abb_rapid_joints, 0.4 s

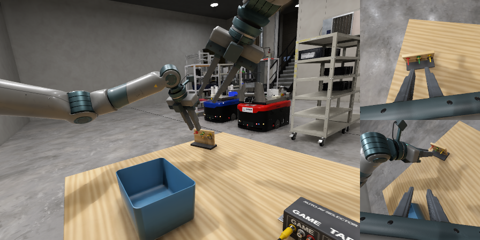R joints 101 26 -94 75 -55 65 11, 720 -11 266, 2 62 -79, 54 -67 -51, 36. L joints 70 20 -56 73 -140 87 -134, 857 180 108, 51 5 -86, 11 -99 0, 27. Torso joints 656. Base. Camera 303 -338 306, 66 72 -21, 73 -68 -7
T_ROB_R: MoveAbsJ [101.4,26.2,-94.3,74.7,-54.7,64.7,11.1], vmax, fine, tool0;
T_ROB_R: g_MoveTo 36.3;
T_ROB_L: MoveAbsJ [69.8,20.5,-56.4,73.0,-139.7,86.5,-133.7], vmax, fine, tool0;
T_ROB_L: g_MoveTo 27.1;
Set_torso [656.0];
Set_base [0.0,0.0,0.0];

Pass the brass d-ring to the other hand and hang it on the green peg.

T_ROB_L: MoveAbsJ [71.0,21.0,-54.9,75.9,-138.7,90.7,-133.3], vmax, fine, tool0;
Set_base [0.1,0.0,0.0];
